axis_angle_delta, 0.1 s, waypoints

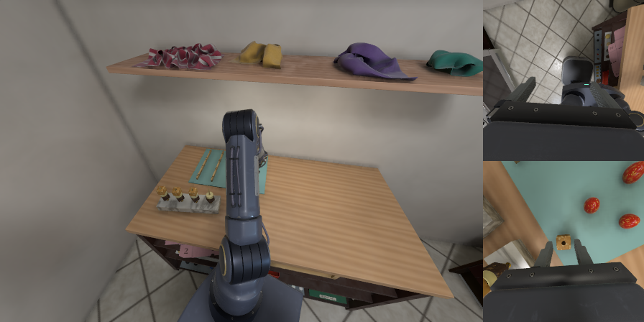R 240 -623 872, 26 -4 -97, -16 -99 0, 43. L 370 245 1285, 0 0 -100, 0 -100 0, 110. Base. Head -64 43. Camera 8 -76 1576, 32 -65 -69, -90 -44 0

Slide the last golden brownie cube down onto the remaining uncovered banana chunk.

right position: 0.0 0.0 -2.7
left position: 0.0 0.0 0.0; rotation: -0.62 -0.78 -0.05 0.1
base: 0.0 0.0 0.0
head: 0.3 0.0
